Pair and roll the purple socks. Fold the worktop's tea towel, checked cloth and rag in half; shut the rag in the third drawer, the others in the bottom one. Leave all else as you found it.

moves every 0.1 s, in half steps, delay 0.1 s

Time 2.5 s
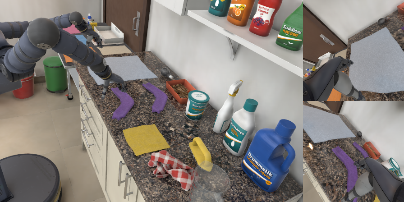C534 R470673512500600500567500575096t515488623i521606624m504606625r487607622l472604602e423577438 L427661613500600500434500425096t515512623i521394624m504394625r487393622l472396602e339642619

hold
B501500497
B504500488
R500500500 B509500475
R502502499 B513500462
L505502497 B517499451
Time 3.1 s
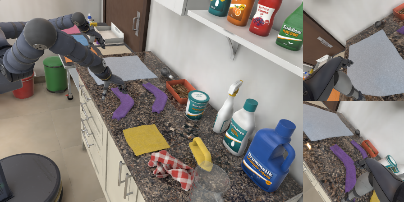C534 R471673506500600500570500571096t515488623i521606624m504606625r487607622l472604602e422576436 L433660610500600500430500429096t515512623i521394624m504394625r487393622l472396602e344642620

R502502499 B520499441
R500500498 L503500497 B523499434
R499500498 B525498429
B526498424
R500500498 B527498422
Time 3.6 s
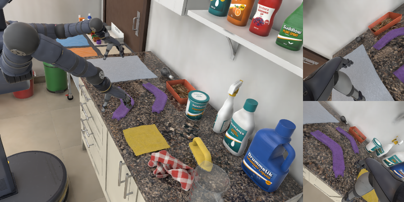C534 R477673475500600500587500550096t515488623i521606624m504606625r487607622l472604602e409577419 L468661584500600500414500450096t515512623i521394624m504394625r487393622l472396602e387642618

B527498423
B526498425
B525498429
B523498436
B520499444
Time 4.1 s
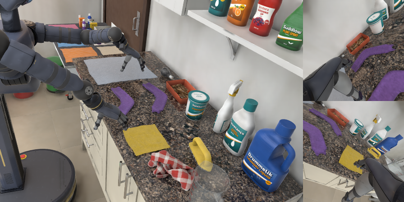C534 R474673442500600500597500525096t515488623i521606624m504606625r487607622l472604602e394577408 L495661550500600500403500475096t515512623i521394624m504394625r487393622l472396602e426642604

R500498502 B516499454
L497498503 B512499464
B508499475
L497498503 B504499488
R501500504
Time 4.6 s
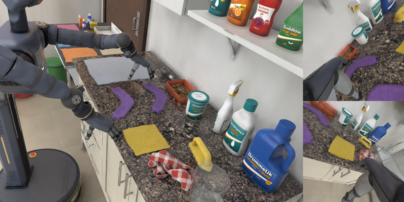C534 R471673429500600500599500513096t515488623i521606624m504606625r487607622l472604602e387577404 L504661534500600500401500487096t515512623i521394624m504394625r487393622l472396602e441642596

L499500504
R500498502
hold
hold
hold
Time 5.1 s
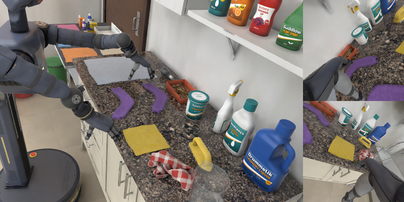C534 R471673429500600500599500513096t515488623i521606624m504606625r487607622l472604602e387577404 L504661534500600500401500486096t515512623i521394624m504394625r487393622l472396602e441642596

hold
B500500500
Re492516484
Re482540465
Re478556456
Re476562453
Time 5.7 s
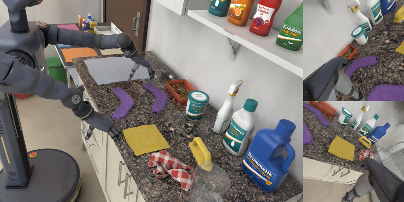C534 R471673429500600500599500513096t515488623i521606624m504606625r487607622l472604602e384584398 L504661534500600500401500486096t515512623i521394624m504394625r487393622l472396602e441642596

Re481562459
R500500500e484562463
Re487562468
Re490560473
Re491560475
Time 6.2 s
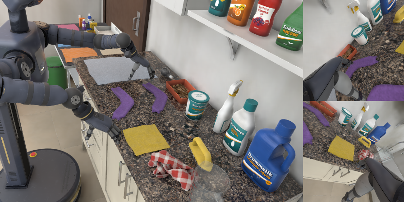C534 R471673429500600500599500513096t515488623i521606624m504606625r487607622l472604602e380600389 L504661534500600500401500486096t515512623i521394624m504394625r487393622l472396602e441642596

Re494556480
R507496512500496500500t500506501i500494501m500493500r500493500l500495503e508566481 L502500509500498500500t500494501i500506501m500507500r500507500l500505503
R528488539500488500500t500512501i500488501m500488500r500488500l500491505e543592481 L509502531500490500500t500489501i500512501m500512500r500512500l500509505
R548480565498482500500t500511501i500487501m500488500r500488500 L517504551500484500500t500489501i500513501m500512500r500512500
R557482573498478500500t500513500i500488500m500488500r500488500l501490504 L521508558500484500500t500487500i500512500m500512500r500512500l501510504
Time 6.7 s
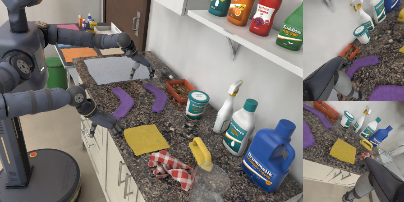C534 R476671437500600500598500521082t515498624i521594626m504596625r488596622l472597606e388623384 L505661540500600500402500480082t515502624i521406626m504404625r488404622l472403606e440642599

R555486572500478500500t500512500i500489500m500488500r500488500l501490503 L520510554500484500500t500488500i500511500m500512500r500512500l501510503
R551488572500478500500t500512500i500489500m500488500r500488500l501491502 L517508551500484500500t500488500i500511500m500512500r500512500l500509502
R548488575500476500500t500513500i500489500m500488500r500488500l500487501 L513508548500486500500t500487500i500511500m500512500r500512500l500513501
R548492575500476500500t500506500i500494500r500493500l500493500 L514510546500486500500t500489500i500511500m500512500r500512500l500512500
R548494575500476500500t500507500m500499500r500495500l500494500 L514512544500486500500t500499500i500501500m500501500r500506500l500506500
